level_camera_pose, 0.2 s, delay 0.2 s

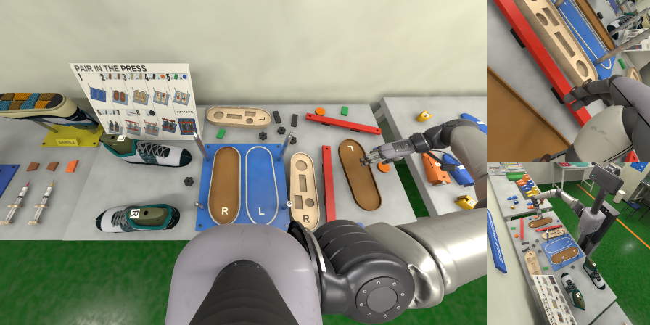R 476 543 242, -2 100 0, -100 -2 -1, 68, tips 12 -1 104, 20 79 105, 5 80 105, -9 33 55. Base. Head 0 66. Camera 1443, 0 91 41, 100 0 0
R619636310498600500400498499068t500500500i500500500m500500500r500500500 B500500500 E500500

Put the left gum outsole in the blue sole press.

R619651310498600500400498499068
